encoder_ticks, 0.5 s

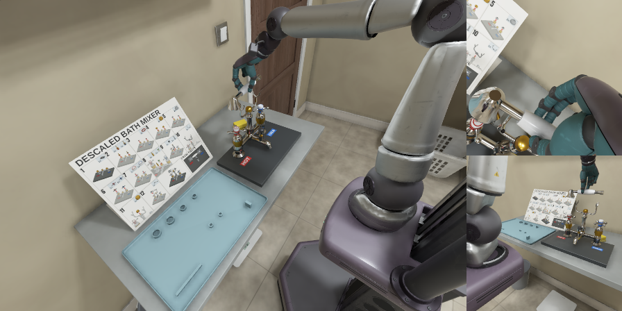R joints 53 17 47 87 -2 46 -17, 579 -86 1124, 0 1 -100, 99 11 0, 21, tips 15 29 124, 24 65 125, 6 64 125, -10 42 56, -22 41 51. Torso joints 632. Base. Camera 121 470 1504, 50 -50 -71, -76 -65 -9
2646,2242,2577,3033,2025,2569,1858,21,15,29,124,24,65,125,6,64,125,-10,42,56,-22,41,51,632,0,0,2048

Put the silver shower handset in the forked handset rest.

2631,2251,2553,3049,1999,2538,1889,6,17,56,114,22,52,121,5,50,119,-11,42,56,-21,41,51,632,0,0,2048
